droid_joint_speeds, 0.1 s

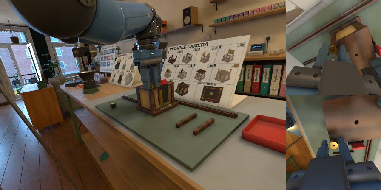R joints -31 14 88 0 -103 -61, 459 12 132, -1 0 -100, 100 4 -1, 29. L joints -14 25 72 0 -98 -26, 572 97 132, -1 0 -100, -64 -77 0, 29. Torso joints 821. Base. Camera 147 -376 240, 55 78 -28, 79 -60 -11

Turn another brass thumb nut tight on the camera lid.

[-0.01, 0.02, -0.02, -0.02, -0.02, -1.57, 0.69, 0.01, -0.01, 0.02, 0.01, -0.01, 1.57, 0.69, 0.000, 0.000, 0.000, 0.00]
